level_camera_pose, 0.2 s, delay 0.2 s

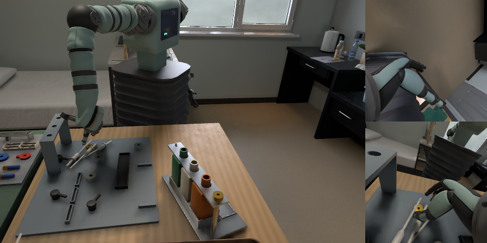R -325 532 829, -41 91 11, 25 -1 97, 32, tips 13 10 104, 13 71 105, 5 37 63. L 113 657 1515, 53 10 -84, -17 -96 -22, 81, tips 13 10 103, 18 -89 104, 3 -90 105. Base. Camera 1469, 2 47 88, 100 -4 0
R419633457459591511525499597032t500500500i500500500m500500500 L528664629553510416483404478081t500500500i500500500m500500500 B500500500

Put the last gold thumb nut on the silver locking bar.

R419633457459591511525499597024t500507500i501488500m500500499
